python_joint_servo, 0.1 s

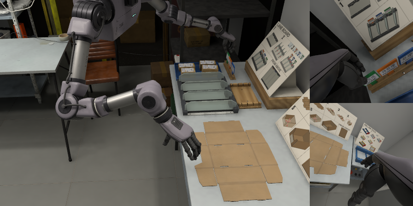R joints -2 40 120 31 -75 19, 468 -407 270, 0 0 -100, 100 0 0, 96, tips 15 -12 123, 26 105 124, 5 106 125, -16 106 122, -40 102 103. L joints 9 48 53 53 -33 -5, 437 722 110, 6 2 -100, -91 -41 -6, 14, tips 15 -32 124, 22 -62 125, 5 -61 125, -12 -62 122, -31 -62 109. Torso joints 612. Base. Camera 685 -1134 1016, -32 74 -59, 93 38 -2
right.servo_j([-0.037, 0.703, 2.094, 0.545, -1.317, 0.339])
right.gripper.move(0.096)
right.move_thumb(0.015, -0.012, 0.123)
right.move_index(0.026, 0.105, 0.124)
right.move_middle(0.005, 0.106, 0.125)
right.move_ring(-0.016, 0.106, 0.122)
right.move_little(-0.040, 0.102, 0.103)
left.servo_j([0.153, 0.835, 0.932, 0.930, -0.585, -0.088])
left.gripper.move(0.014)
left.move_thumb(0.015, -0.032, 0.124)
left.move_index(0.022, -0.062, 0.125)
left.move_middle(0.005, -0.061, 0.125)
left.move_ring(-0.012, -0.062, 0.122)
left.move_little(-0.031, -0.062, 0.109)
torso.move(0.612)
base.move(0.000, 0.000, 0.000)

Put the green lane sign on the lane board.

right.servo_j([-0.037, 0.704, 2.093, 0.545, -1.317, 0.340])
left.servo_j([0.168, 0.824, 0.906, 0.935, -0.578, -0.113])
left.move_middle(0.005, -0.062, 0.125)
left.move_ring(-0.012, -0.061, 0.122)
